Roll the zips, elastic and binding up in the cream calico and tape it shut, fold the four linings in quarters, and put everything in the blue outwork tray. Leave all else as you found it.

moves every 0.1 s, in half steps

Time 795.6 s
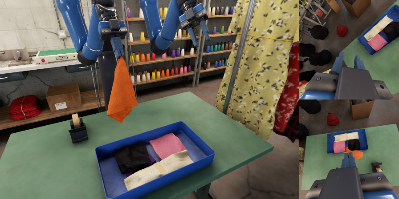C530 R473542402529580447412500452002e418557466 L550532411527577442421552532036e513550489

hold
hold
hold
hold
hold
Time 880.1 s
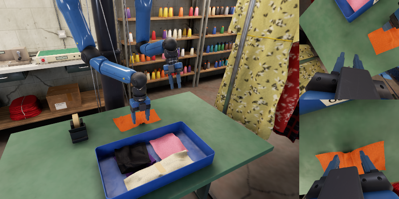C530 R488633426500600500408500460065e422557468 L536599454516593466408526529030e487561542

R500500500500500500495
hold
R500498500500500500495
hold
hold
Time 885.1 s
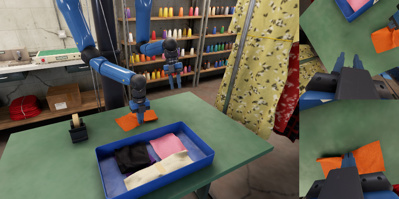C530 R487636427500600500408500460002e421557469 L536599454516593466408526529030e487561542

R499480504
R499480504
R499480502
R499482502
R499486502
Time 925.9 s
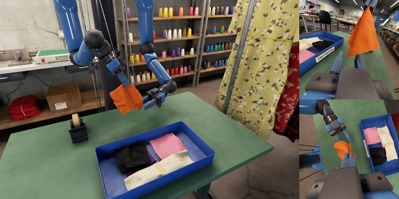C530 R474580423548587507536488407003e402562477 L488611427430514430429500571039e495562528

L479502473
L486500483
hold
hold
hold
hold
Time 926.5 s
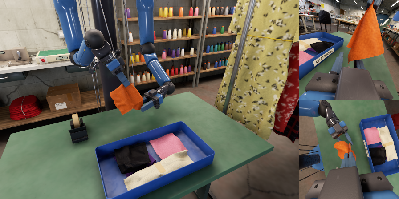C530 R474580423548587507536488407003e402562477 L485612424430514430429500571036e496562526

hold
hold
hold
hold
hold
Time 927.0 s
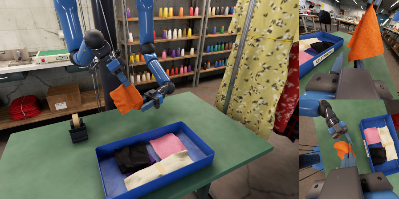C530 R474580423548587507536488407003e402562477 L486612424430514430429500571036e496562526

hold
hold
L499500498500500500495
L497502497
L497502497
L499502498500500500495
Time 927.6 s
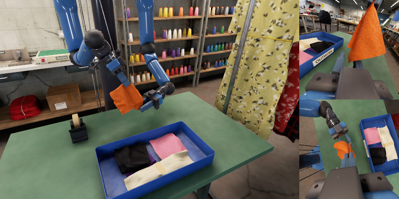C530 R474580423548587507536488407003e402562477 L485612423430514430429500571026e496562525

hold
hold
L500498500500500500495
hold
L498500499500500500495
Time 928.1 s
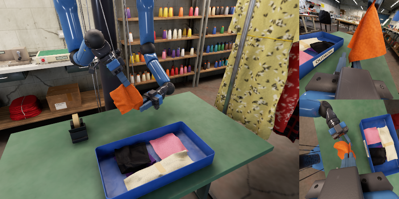C530 R474580423548587507536488407003e402562477 L485612423430514430429500571016e496562525

hold
L500500500500500500495
hold
L500498500500500500497
hold
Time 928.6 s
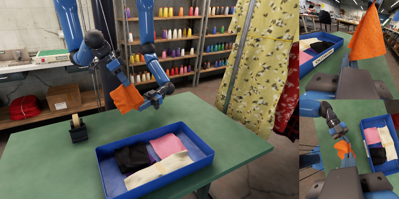C530 R474580423548587507536488407003e402562477 L485612423430514430429500571006e496562525

L499500502500500500497
hold
hold
L500500500500500500504
hold
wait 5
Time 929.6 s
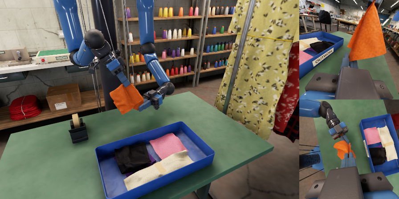C530 R474580423548587507536488407003e402562477 L485612423430514430429500571006e496562525

hold
hold
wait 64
R501496498 L502494499503500497500
R499492498 L506488500507502492500
R499490498499500498500 L508486500510502488500
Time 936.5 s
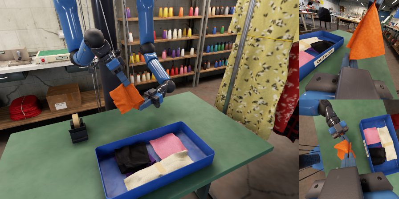C530 R474579422548587507536487407003e403562476 L486611423430519431430500571006e496562526

R499490498 L509486498512502489500
R497490497 L511484499512502487500
R497490495 L513484500513502485500
R497490495501500498500 L513482500513502485500
R497488495 L513480500513504485500
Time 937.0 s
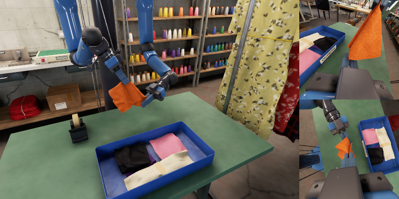C530 R474576421550586506535487407003e403561475 L489606423432536436431501573006e494562529

R497488495499502498500 L513478498515504484500
R497488495 L513478498515504484500
R495488494 L513476500516504482500
R496488493499500498500 L515474498518504482500
R496490493 L517472499518504480500
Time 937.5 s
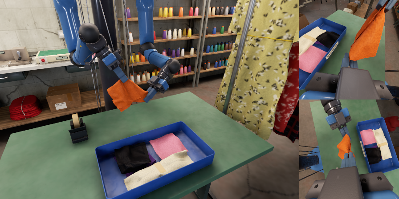C530 R473573419552586505534485407003e403561474 L493600422438557446434500575006e495562527

R495490494 L517470499517504480500
R495490494501500498500 L517470499513502477500
R498492493 L517468499508502473500
R498492493499502498500 L515466500502502471500
R496492493 L516466501500502471500
